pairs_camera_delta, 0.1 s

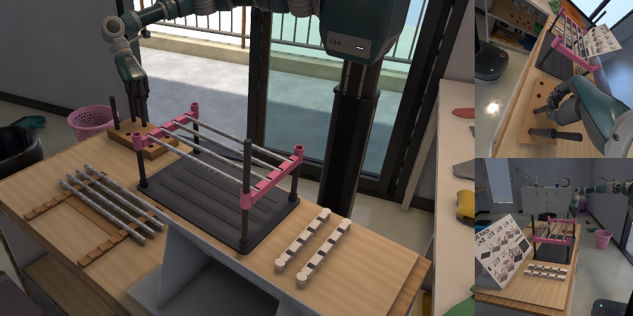R -315 -198 1312, -1 81 58, 61 47 -64, 10, tips 15 31 125, 24 55 125, 6 58 125, -10 40 65, -22 39 59. Base. Camera 1536, 2 -82 -58

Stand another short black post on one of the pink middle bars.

position x=+0 y=-5 z=-4 grip=-4 thumb thumb_x=+0 thumb_y=+3 thumb_z=-1 index index_x=+0 index_y=-1 index_z=+0 middle middle_x=+0 middle_y=-1 middle_z=+0 ring ring_x=+0 ring_y=+0 ring_z=-2 little little_x=+1 little_y=+0 little_z=-2
